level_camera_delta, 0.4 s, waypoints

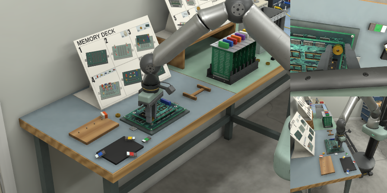R 6 957 1567, 0 100 0, -50 0 -87, 24. Base. Camera 1004, -1 48 88, 100 2 0

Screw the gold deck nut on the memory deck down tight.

R501500501500536500476 B500500500
